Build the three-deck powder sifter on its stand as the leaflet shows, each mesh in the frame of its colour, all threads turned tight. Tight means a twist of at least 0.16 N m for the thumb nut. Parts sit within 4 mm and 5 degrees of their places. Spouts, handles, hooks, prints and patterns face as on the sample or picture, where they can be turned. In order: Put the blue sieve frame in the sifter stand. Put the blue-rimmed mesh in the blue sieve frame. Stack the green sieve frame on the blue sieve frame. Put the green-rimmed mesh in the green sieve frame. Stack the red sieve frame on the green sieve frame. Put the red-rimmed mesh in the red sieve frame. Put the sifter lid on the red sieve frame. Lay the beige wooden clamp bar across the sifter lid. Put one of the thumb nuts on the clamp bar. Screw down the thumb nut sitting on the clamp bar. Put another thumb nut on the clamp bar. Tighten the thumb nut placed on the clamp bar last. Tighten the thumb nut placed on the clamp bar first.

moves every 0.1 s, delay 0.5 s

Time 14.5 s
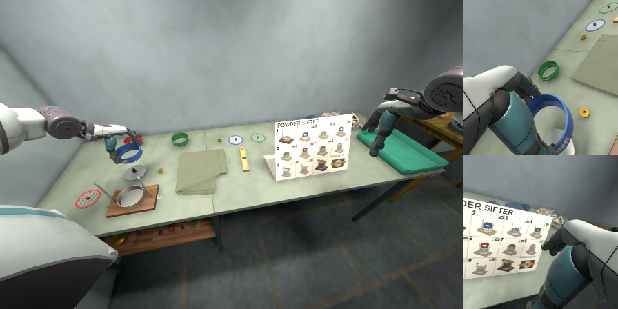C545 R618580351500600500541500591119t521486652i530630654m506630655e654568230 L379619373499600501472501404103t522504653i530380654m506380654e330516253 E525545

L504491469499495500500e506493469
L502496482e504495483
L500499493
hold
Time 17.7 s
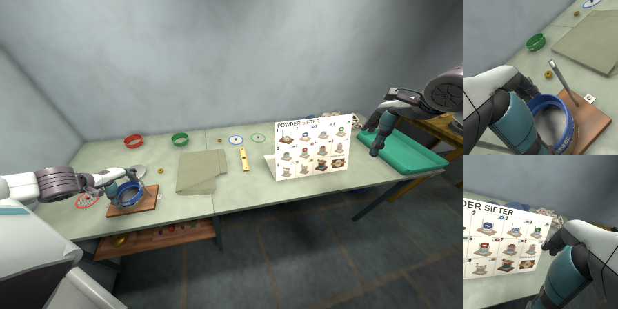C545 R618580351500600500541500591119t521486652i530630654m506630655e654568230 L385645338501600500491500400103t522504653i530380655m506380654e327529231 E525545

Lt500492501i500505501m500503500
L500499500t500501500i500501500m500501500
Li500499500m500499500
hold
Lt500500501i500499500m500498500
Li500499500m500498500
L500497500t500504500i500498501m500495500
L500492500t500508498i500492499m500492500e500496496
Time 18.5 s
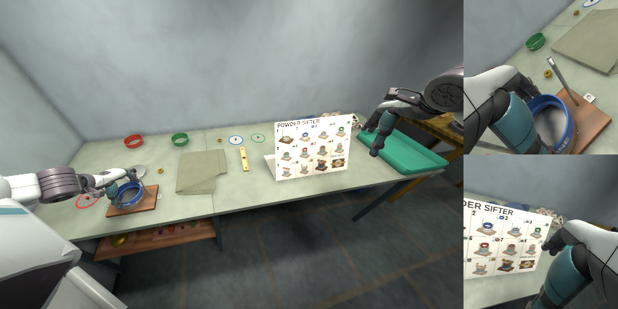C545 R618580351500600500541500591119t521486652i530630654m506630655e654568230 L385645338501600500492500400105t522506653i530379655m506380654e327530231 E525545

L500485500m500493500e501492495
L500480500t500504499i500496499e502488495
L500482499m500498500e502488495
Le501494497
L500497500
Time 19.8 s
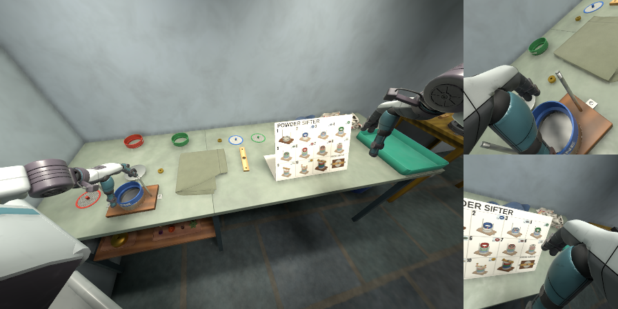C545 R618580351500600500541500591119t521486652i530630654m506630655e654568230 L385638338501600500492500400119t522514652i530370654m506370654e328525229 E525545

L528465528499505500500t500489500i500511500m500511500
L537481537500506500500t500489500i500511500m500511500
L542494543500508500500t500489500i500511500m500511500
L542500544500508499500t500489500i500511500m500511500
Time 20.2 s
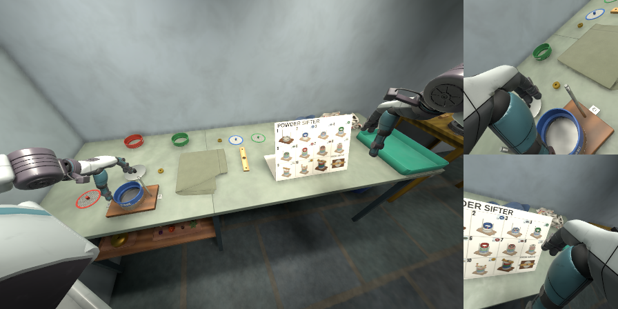C545 R618580351500600500541500591119t521486652i530630654m506630655e654568230 L385625338501600500492500400105t521506653i530382655m506378654e330517225 E525545

L542503543501508499500t500489500i500511500m500511500e502527561
L543505542501508500500t500490500i500511500m500511500e504530560
L543506542501508500500t500491500i500511500m500511500e508530560
L542508542501507500500t500491500i500506500m500511500
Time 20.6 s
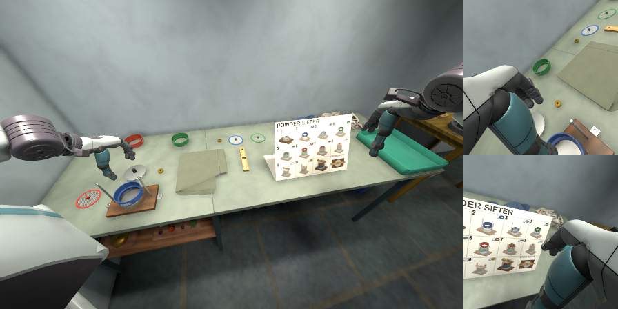C545 R618580351500600500541500591119t521486652i530630654m506630655e654568230 L395610348500600500485500401078t522493653i530395655m506392654e330513235 E525545

L542511542501507500500t500491500i500506500m500505500
L542512541501508500500t500491500m500505500
L542512541501508500500t500500499i500504500m500501500
L542512541501508500500t500496499i500505499m500504500
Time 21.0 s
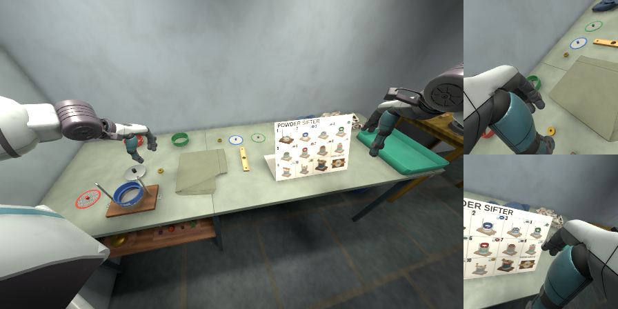C545 R618580351500600500541500591119t521486652i530630654m506630655e654568230 L412611365501600499474500403051t521479653i530409655m506406654e330523259 E525545

L542512541501508500500t500499500i500500499m500502500
L542512541501507500500t500498500i500501499m500501500
L542512541501507500500t500493499i500503499m500502499
L542513541501508500500t500499500i500499501m500499500e535521544
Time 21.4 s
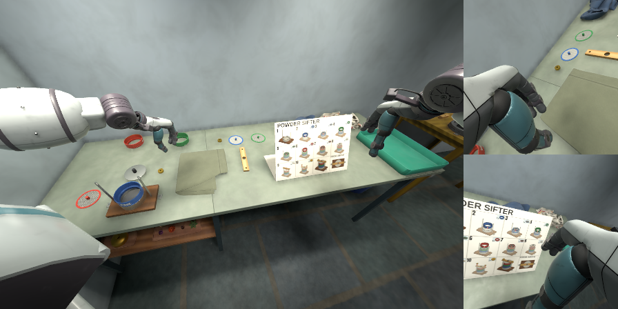C545 R618580351500600500541500591119t521486652i530630654m506630655e654568230 L429615383501600499464499407032t521469653i530417655m506415654e336534283 E525545

L542512541501508500500t500498500i500499500m500501500
L542512541502508500500t500503501i500497501m500499501
L542512541501507500500
L542512541501507500500
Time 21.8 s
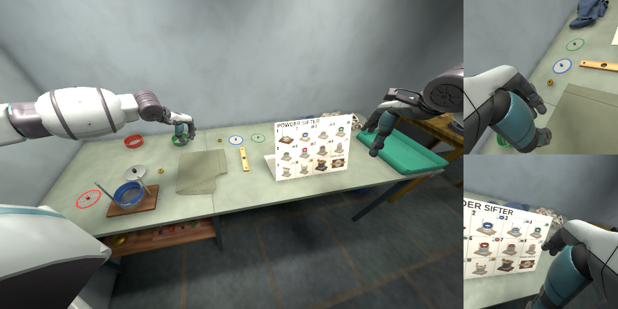C545 R618580351500600500541500591119t521486652i530630654m506630655e654568230 L446620400501600499454500411027t522467653i530420654m506418654e347546303 E525545

L542512541501507500500
L542512541501508500500e549514532
L542512542501508500500e553511531
L542512542502508500500
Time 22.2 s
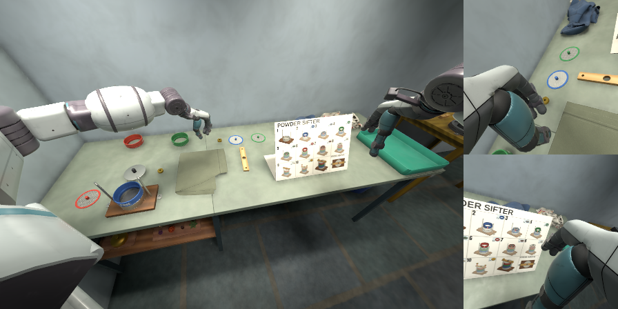C545 R618579351500600500541500591119t521486652i530630654m506630655e654568230 L463625416501600499444500417025t521464653i530420654m506419654e362554321 E525545

L540516540502507500500
L538520538501507500500
L529531531501506500500
L519540522501506501500
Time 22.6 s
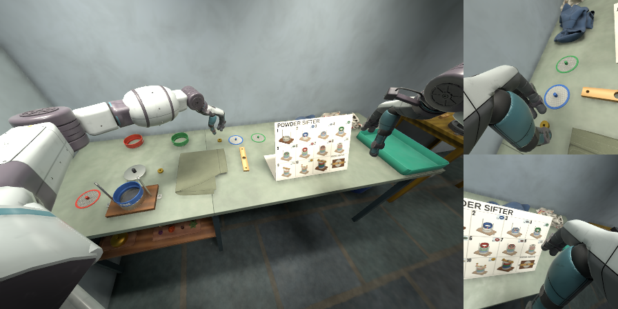C545 R618579351500600500541500591119t521486652i530630654m506630655e654568230 L480630432500600499436499423027t521466653i530419655m506418655e381562335 E525545

L507539511502504501500
L502528505502502500500
L498514501e502504499
L498506499
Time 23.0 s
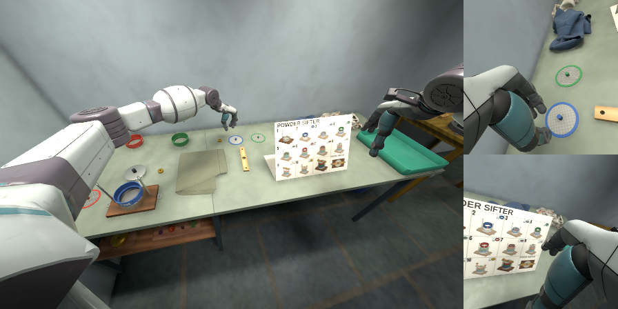C545 R618580351500600500541500591119t521486652i530630654m506630655e654568230 L496636449500600499428500431027t521466653i530419655m506418655e405567346 E525545

hold
L499501500
hold
L501502499
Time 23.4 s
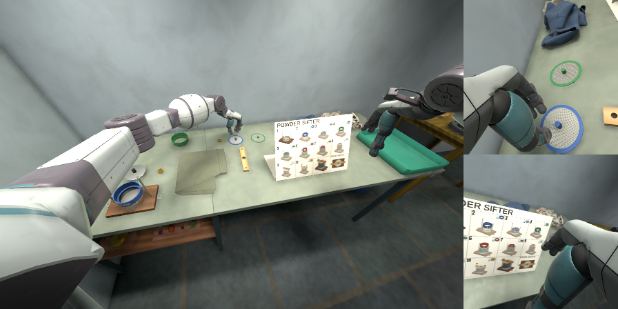C545 R618580351500600500541500591119t521486652i530630654m506630655e654568230 L502650455500600500423500436027t521466653i530419655m506418655e419575348 E525545

L506504495
L507510493
L506518495
L502521498
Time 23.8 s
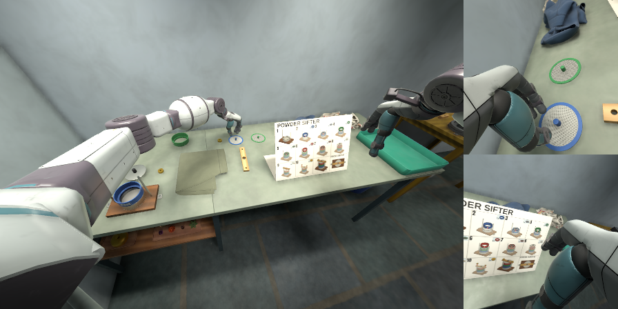C545 R618580351500600500541500591119t521486652i530630654m506630655e654568230 L502652455500600500423500436027t521466653i530419655m506418655e419575348 E525545

L502517500
L501509500
hold
L499500500
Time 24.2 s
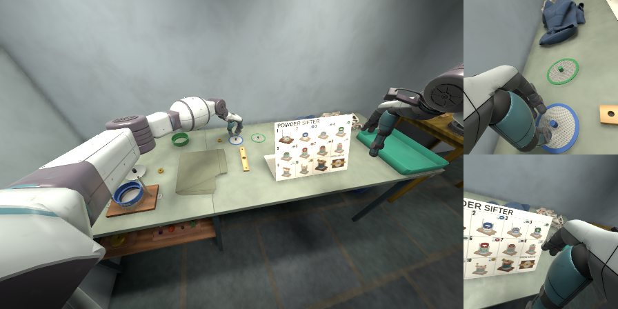C545 R618580351500600500541500591119t521486652i530630654m506630655e654568230 L503653453500600500423500436027t521466653i530419655m506418655e419576348 E525545

hold
hold
Lt500498500i500502500m500502500
Lt500495500i500505500m500506500
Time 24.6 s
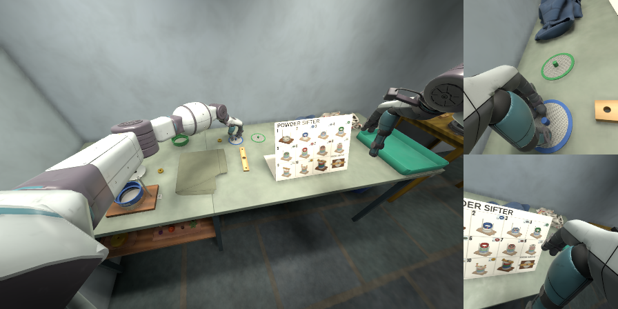C545 R618580351500600500541500591119t521486652i530630654m506630655e654568230 L504660453500600500423500436027t521466653i530419655m506418655e421579347 E525545

Li500505500
Lt500495500i500506500m500506500
Lt500496500i500506500m500506500
Lt500496500i500506500m500506500
Lt500496500i500506500m500506500
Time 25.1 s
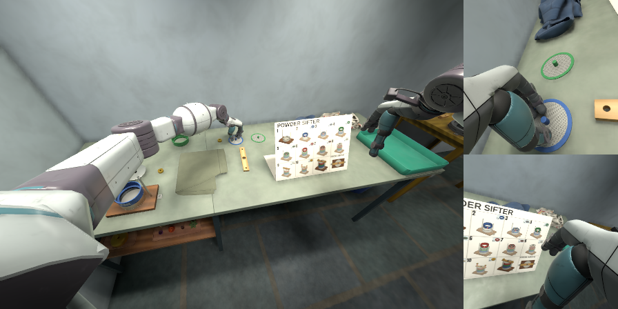C545 R618580351500600500541500591119t521486652i530630654m506630655e654568230 L504660453500600500423500436026t521466653i530419655m506418655e421579347 E525545

Lt500496500i500506500m500506500
Lt500501500i500501500m500506500
Lt500497499i500504498m500501499
Lt500493497i500506497m500500498
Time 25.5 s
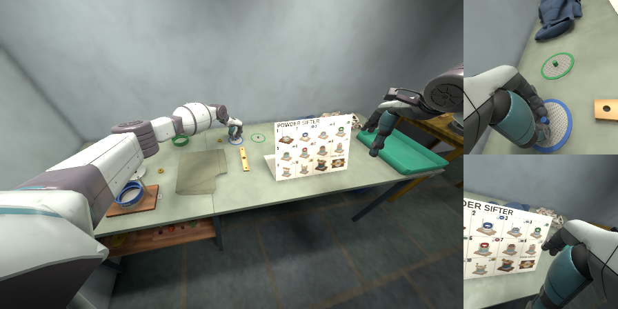C545 R618580351500600500541500591119t521486652i530630654m506630655e654568230 L504660453500600500423500436013t522460653i530426655m506426655e421579347 E525545

Lt501489497i500507497m500500498
L500498500
L500491500i499507498
L499480499500499500500t502492498
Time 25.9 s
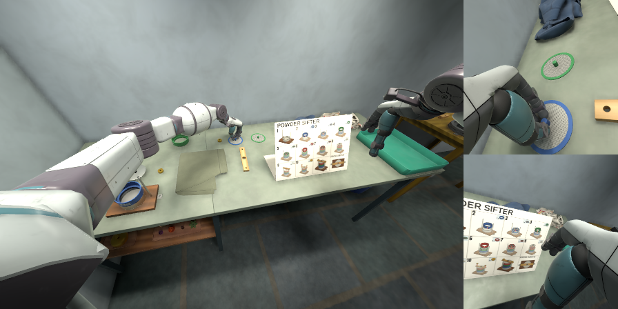C545 R618580351500600500541500591119t521486652i530630654m506630655e654568230 L504660453500600500423500436006t522458654i530429656m506433655e421579347 E525545

L494467495500497500500i499508497e478481501
L488458488500495500500e465476498
L476460478500494500500e451476491
L467468468499493499500e442480484
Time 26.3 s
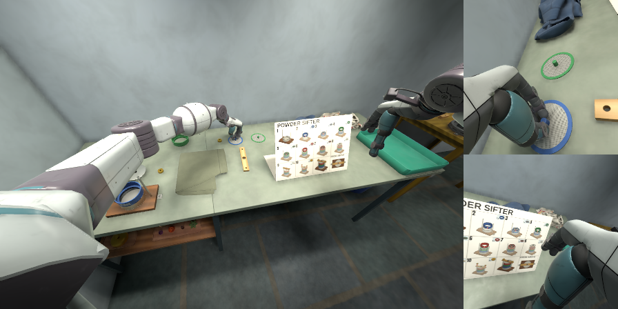C545 R618580351500600500541500591119t521486652i530630654m506630655e654568230 L504660453500600500423500436004t521456653i530430655m506434653e421579347 E525545

L460476462499492500500
L458480461499492500500
L458481461499492500500
L458482460499492499500
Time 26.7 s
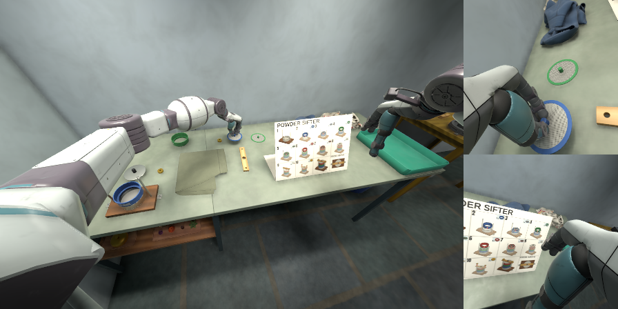C545 R618580351500600500541500591119t521486652i530630654m506630655e654568230 L502649451499600501426500433004t520456653i530429655m506434653e413573347 E525545

L459482460499492500500e451481469
L458482460498493500500e454479468
L458482461498493500500t504492498e456477466
L458482461499492500500
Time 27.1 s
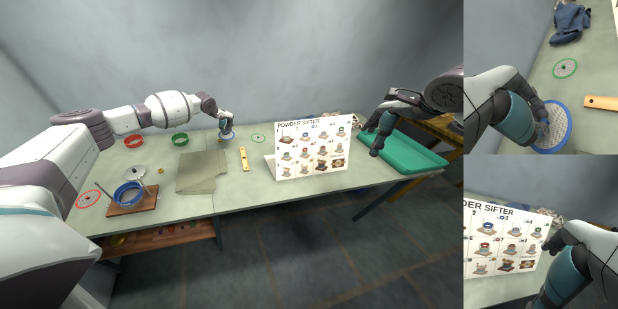C545 R618579351500600501541500591119t521486652i530630654m506630655e654568230 L488637437499600501434501425004t520456653i530429655m506434653e389565339 E525545

L458482461499492500500
L458482460499492500500
L458482460499492500500
L458481461499492500500
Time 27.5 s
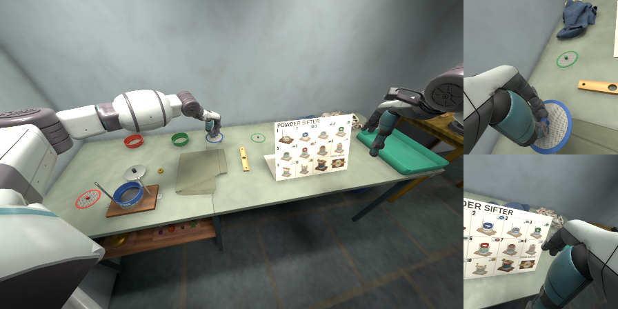C545 R618579351500600501541500591119t521486652i530630654m506630655e654568230 L471630421500600501442501418004t520456653i530429655m506434653e369558327 E525545

L458482461498492500500
L458482461498493500500
L458481461499493500500
L458481461499492500500
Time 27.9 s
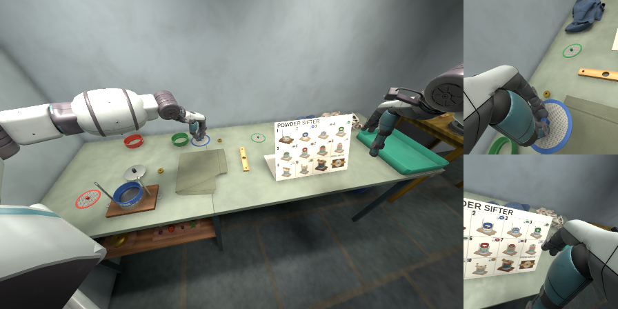C545 R618580351500600500541500591119t521486652i530630654m506630655e654568230 L454622405500600501452501413004t522456653i530429655m506434653e353549311 E525545

L458482461499492500500e480475445
L458483461499492501500
L458485460499492500500
L457487460499492500500
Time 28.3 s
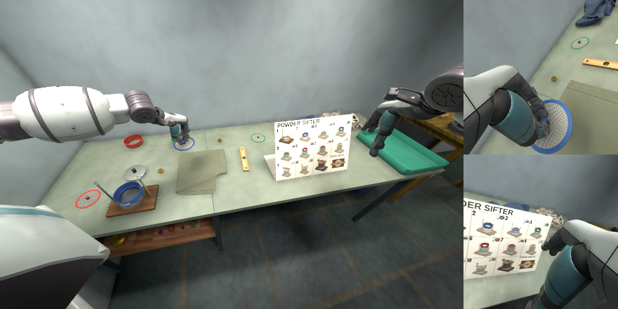C545 R618580351500600501541500591119t521486652i530630654m506630655e654568230 L438615389500600501461501408004t522456653i530429655m506434653e340539292 E525545

L457490460499492500500e493475437
L457493460499492500500e497478438
L456497459499492500500e500479436
L457500460499492500500e504478438
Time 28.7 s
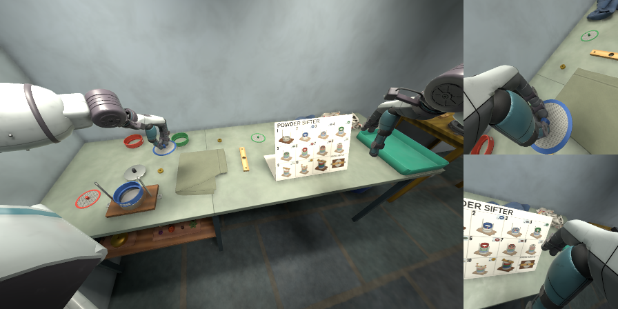C545 R618580351500600500541500591119t521486652i530630654m506630655e654568230 L421607373500600501472501404004t522456653i530429655m506434653e332528270 E525545

L459511461499493500500e507483446
L464523466499494501500e506491457
L474538476499495501500e501505477
L485551487e496519497
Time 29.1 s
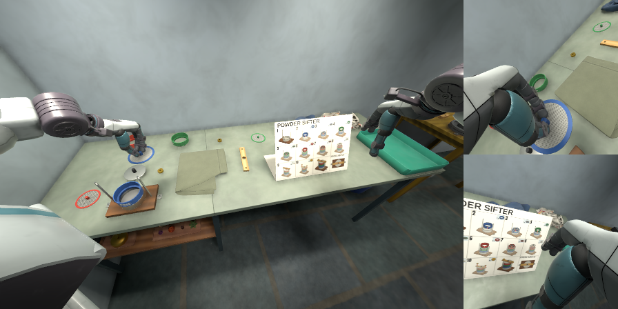C545 R618580351500600500541500591119t521486652i530630654m506630655e654568230 L404603357500600501483501401004t522456653i530429655m506434653e329518244 E525545

L494556496500499500500
L498554500
L501541501
L501528500
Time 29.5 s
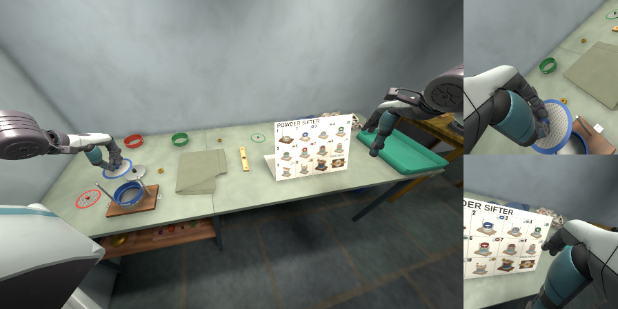C545 R618579351500600501541500591119t521486652i530630654m506630655e654568230 L387606341500600500493500400004t522456653i530429655m506434653e331511222 E525545

L500513499
L500505499
hold
hold
